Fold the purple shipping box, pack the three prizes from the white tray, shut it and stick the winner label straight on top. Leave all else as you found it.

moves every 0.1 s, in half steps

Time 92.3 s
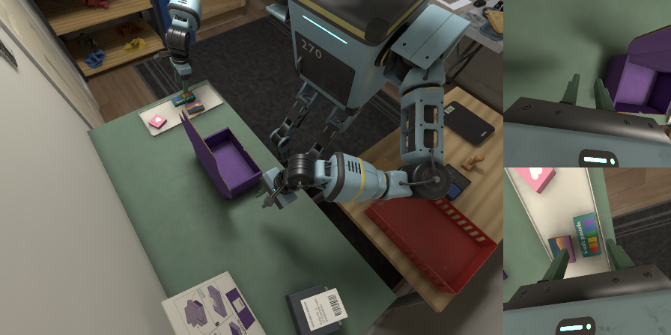C561 R429697459487599493447499585069e460606528 L516686322460592496445479581028e614635319

R493576501508502486500
R494562499502500495497e484516462
R496544498501500498500
R498528499500500500497
R500514500
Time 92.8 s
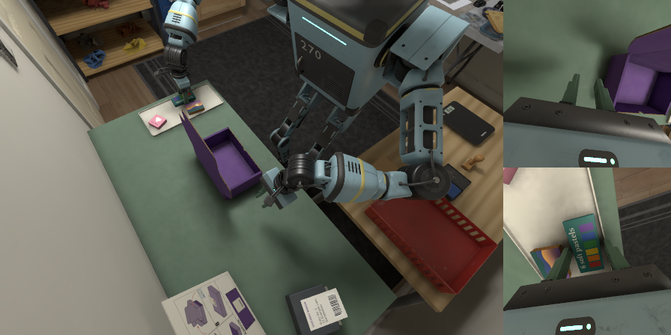C561 R428712459494600497448500585061e456611518 L516686322460592496445479581028e614635318

hold
hold
hold
R500504500
R500502500500500500497
hold
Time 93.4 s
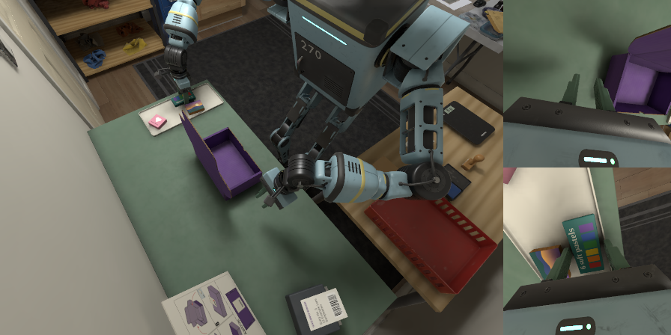C561 R428712459493600497448499585058e456611518 L516687322460592497445479581028e614636318

R500502500498500499497
hold
R500502500498500499497
hold
R500502500500500500497
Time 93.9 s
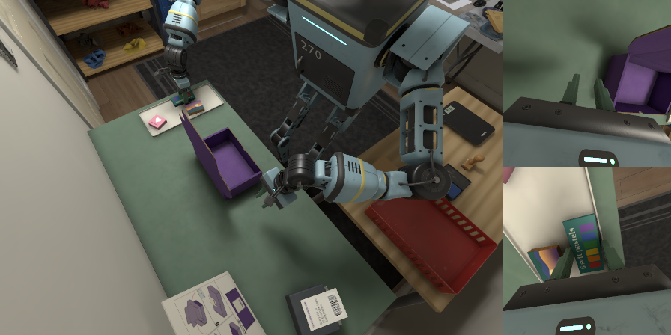C561 R428712459494600497448499585052e456611518 L516686322460592497445479581028e614635318

hold
R501502498500500500497
hold
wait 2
R502478501
R503450497
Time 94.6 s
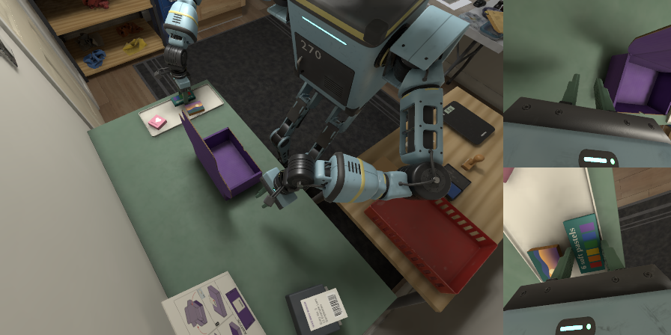C561 R428710459494600497448499585050e456610519 L516687322461592497445479581028e614636318

R510422487
R521412472
R541430444e493474481
R557460418501498498500e482482452
R564474408e478488433
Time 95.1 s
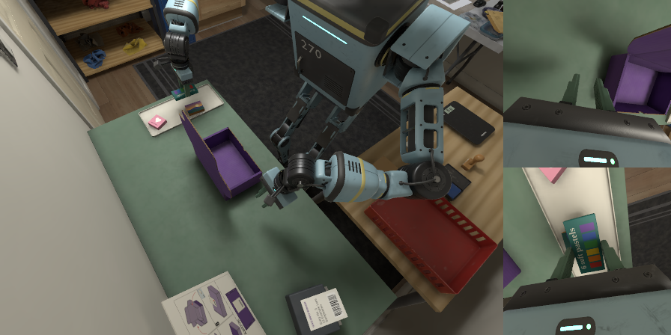C561 R436692448493600497447499585050e456604518 L516686322460592496445479581028e614635318

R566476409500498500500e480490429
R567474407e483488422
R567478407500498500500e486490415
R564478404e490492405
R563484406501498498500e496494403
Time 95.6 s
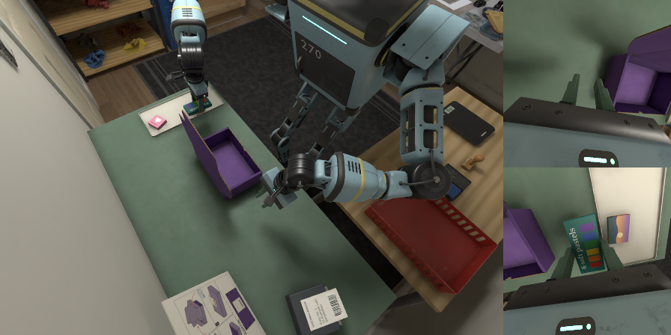C561 R454686422493600497446499584050e451601495 L516686322461592497445479581028e614635318

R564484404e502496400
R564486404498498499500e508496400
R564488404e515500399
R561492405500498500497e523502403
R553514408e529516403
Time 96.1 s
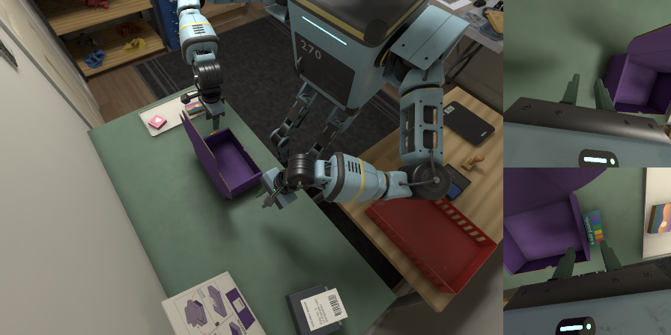C561 R471682396494600497445499583044e454601468 L516686322460592496445479581028e614635318

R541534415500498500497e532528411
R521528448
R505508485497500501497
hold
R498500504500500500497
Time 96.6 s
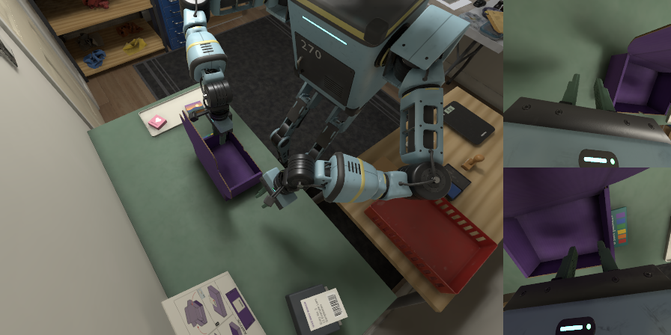C561 R477687385494600496444500583038e459605456 L516686322460592496445479581028e614635318

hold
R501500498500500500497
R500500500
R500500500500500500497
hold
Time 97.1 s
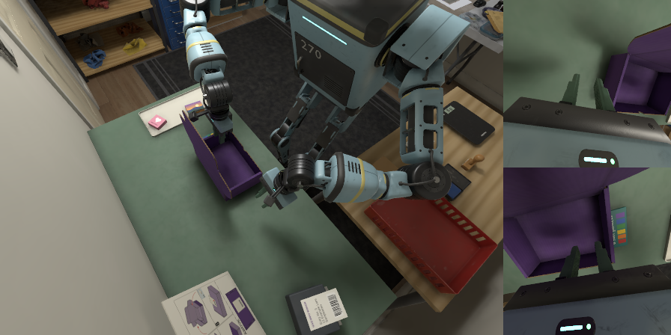C561 R477687384494600497444499583029e459605456 L516686322460592497445479581028e614635318

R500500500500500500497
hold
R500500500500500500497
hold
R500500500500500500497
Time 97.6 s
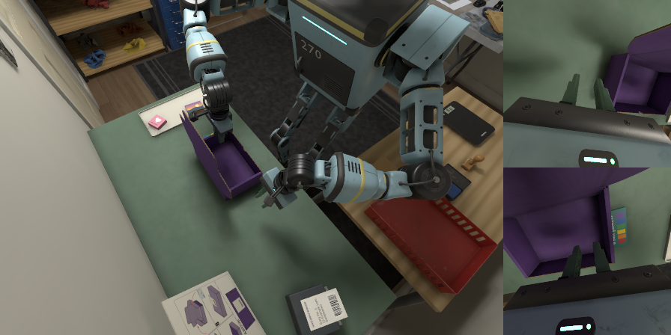C561 R477687384494600497444499583023e459605456 L516686322460592497445479581028e614635318

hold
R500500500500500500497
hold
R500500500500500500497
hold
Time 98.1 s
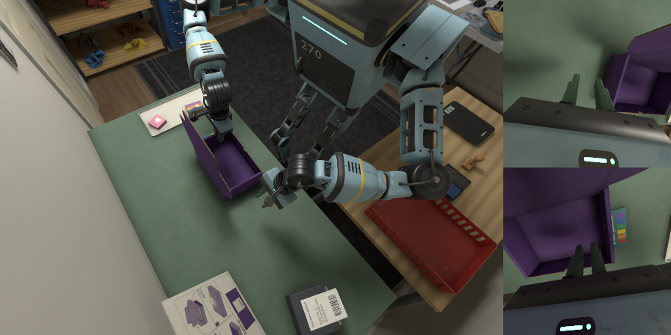C561 R477687384494600497444499583014e459605456 L516686322460592497445479581028e614635318

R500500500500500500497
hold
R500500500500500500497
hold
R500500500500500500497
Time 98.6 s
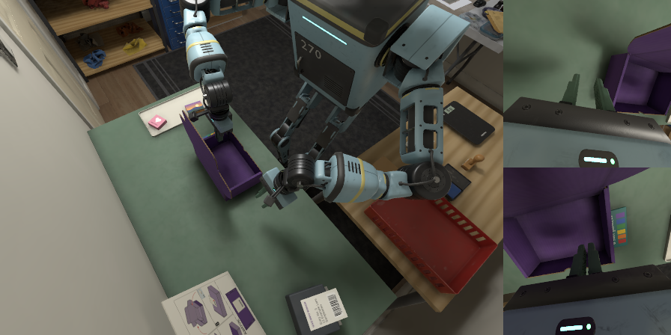C561 R477687384494600497444499583006e459605456 L516686322460592497445479581028e614635318

R496500514499500502540 L493500515496500498497
R485502537496498505540 L480502548488500497497
R479502556495498506540 L470502574482500496500
R475502564495498506540 L466502584480500495500
R476502562495496506531 L465506576480500495500
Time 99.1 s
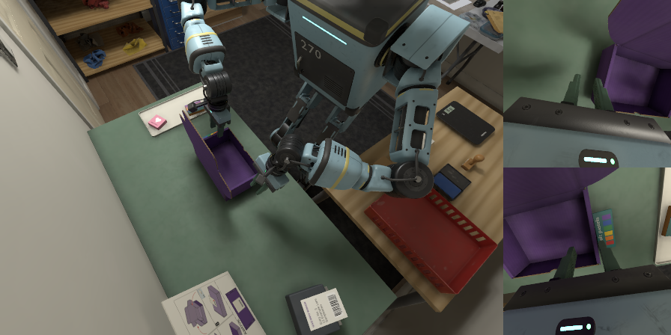C561 R473687395490599493443500582049e455604466 L510687336463592486445490583025e604639321

R477502560495496506500e484488563 L466518566482500496500
R482502549495498506500 L468530545486500498500
R490500526 L473540516492500498500
L477550496e481514513
L482552487
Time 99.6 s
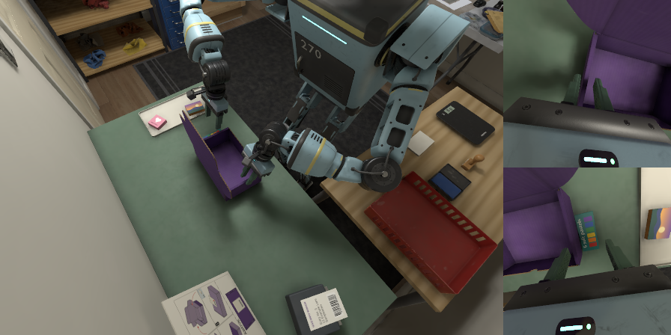C561 R469688405486598489442500581066e452602477 L502696345465591476444500583025e592644327

L482550485
L479548488
L483540490
L494520495
hold
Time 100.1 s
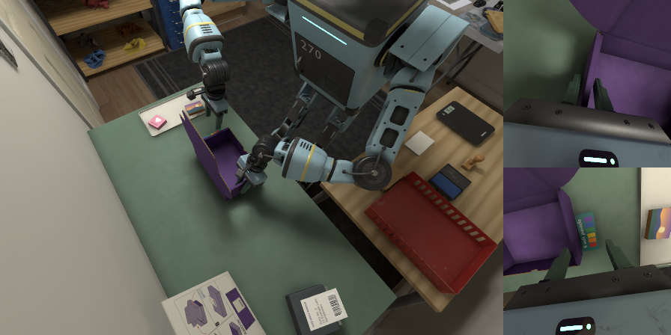C561 R469688405486598490442500581066e452602477 L498707342465591476445500583025e590648330

L500500500
L500500500500500500475
L500500500
hold
hold
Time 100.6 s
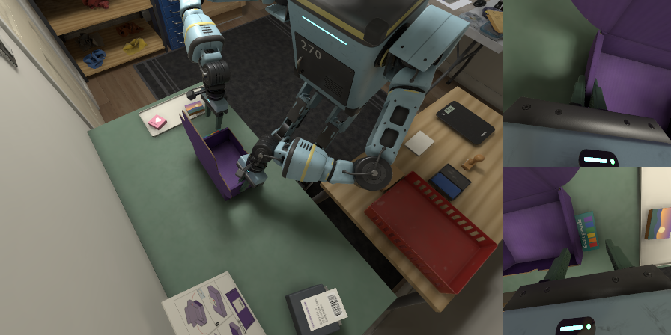C561 R469688405486598490442500581066e452602477 L498707342465591476445500583009e590648330

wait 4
L500498500
hold
R500498500 L498498499
hold
hold
L510498487
L520498472
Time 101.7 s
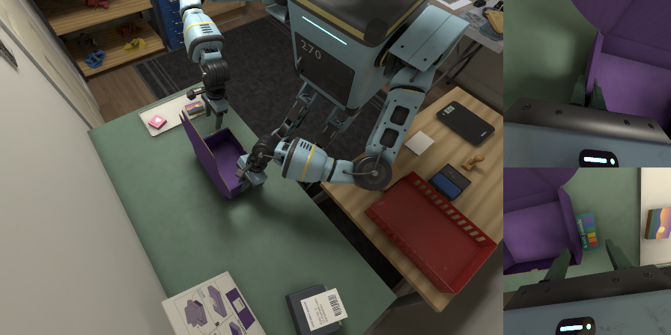C561 R469687405486598490442500581066e452602477 L499706341465591476445501583009e590647330

L523500464
L521500468
L513500482
R500504500 L504500495500500500519
R498516499
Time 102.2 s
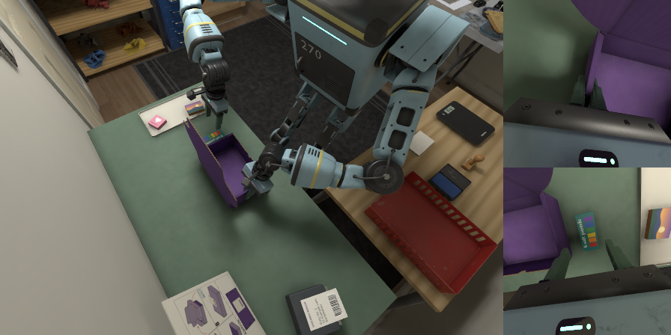C561 R469688405486598490442500581066e452602477 L503706334465591476445500583015e596646327

R497530497 L502494501
R497536497 L510466507e508480486
R499534497 L519434511
R498518499 L525418513
R500508500 L527422508502500501500
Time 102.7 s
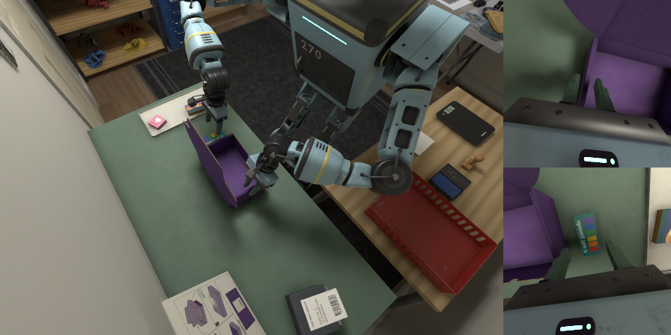C561 R469695404486598490442500581066e453607475 L506694337465591476445500583028e598641324

L532440482508500502500
L538464451516500503500
L539486434521502503500
L538500427521502503500e563476483
L535504424520500505500
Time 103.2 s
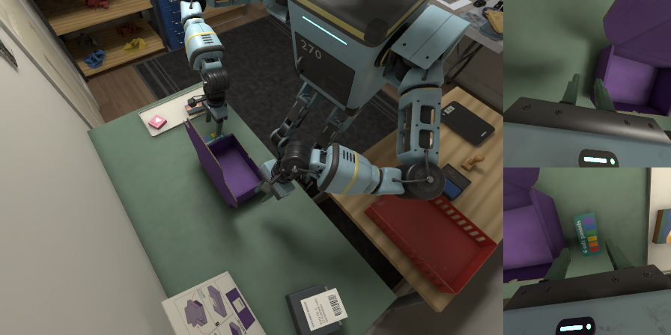C561 R469695404486598490442500581066e453607475 L516686324463592489445487583028e613635318

L532504429518500504500
L520502456512500503500
L507500485
hold
hold
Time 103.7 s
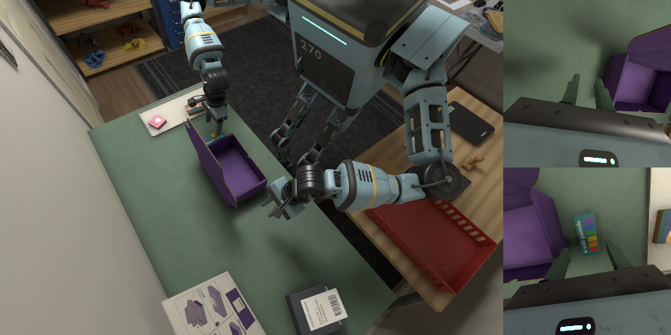C561 R469695404486598490442500581066e453607475 L520686315460592498446479581028e619633317

hold
L500502500
L499502502
L499502502
hold
hold
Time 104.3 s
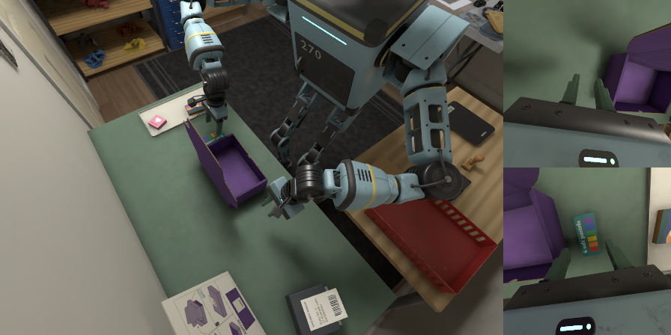C561 R469695404486598490442500581066e453607475 L520686315460592497446479581028e619633317

R496534498500500500497
R492568498500502500500e506534483
R492576498e507538479
R494562495e507534484
R496548498
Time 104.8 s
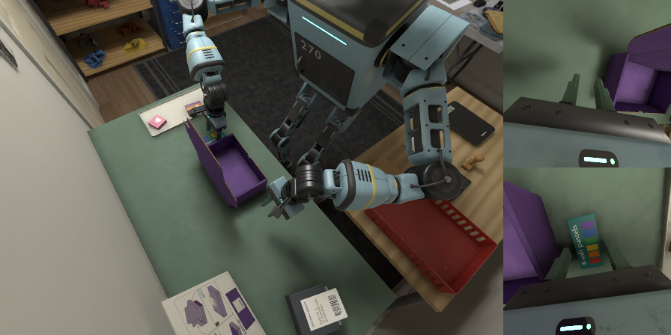C561 R467710403486599490443500582063e454615472 L520686315460592497446479581028e619633317

R498532499
R500516500
hold
hold
R500500500500500500497
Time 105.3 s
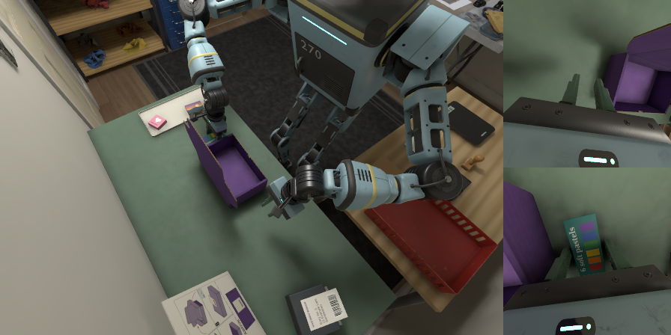C561 R467714403486598490442500582063e455617471 L520686315460592497446479581028e619633317

hold
R500500500500500500497
hold
R500498500500500500497
hold
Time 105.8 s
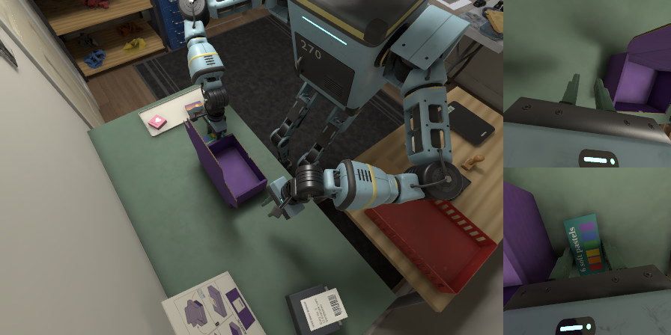C561 R467714403486598490442500582054e455617471 L520686315460592497446479581028e619633317

R500500500500500500497
hold
R500500500500500500497
hold
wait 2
R500478500
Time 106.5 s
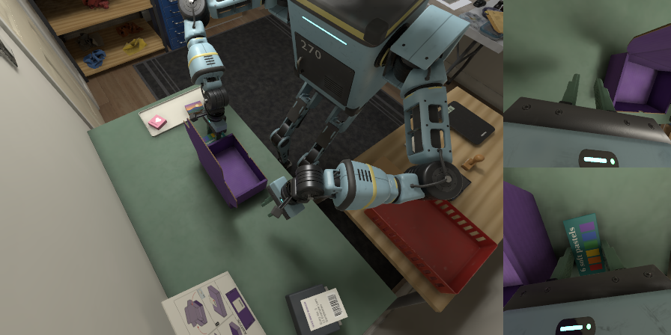C561 R467714403486598490442500582050e455617471 L520686315460592497446479581028e619633317

R500456500
R500436500
R502426501e493452510
R500418500
R502422496
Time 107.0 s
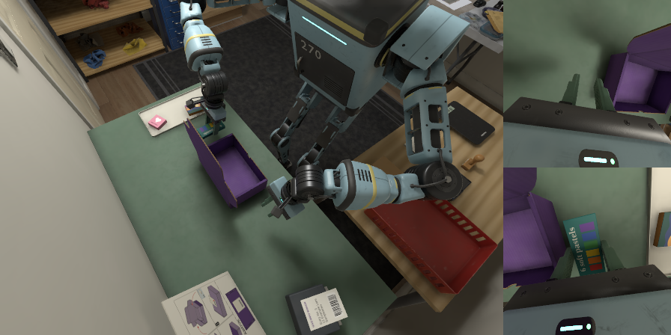C561 R467695403486598490442500582050e453607474 L520686315460592497446479581028e619633317

R513438477
R524460456
R532484440502502501500e516494435
R534498434e522502429
R535504433500502500500e524508432
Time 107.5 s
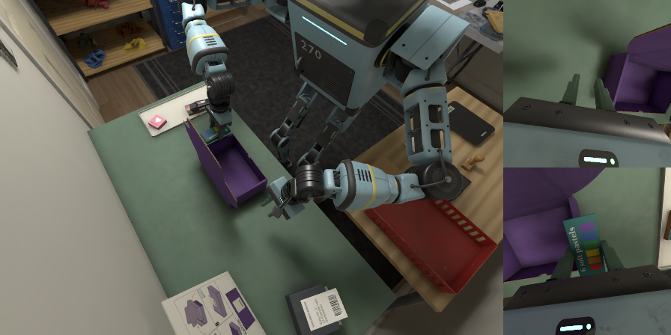C561 R474688390485598491443499582050e456603463 L520686315460592497446479581028e619633317

R534506434e527510435
R536506435500502500500e529512436
R535504439e531510442
R521502463
R506498487
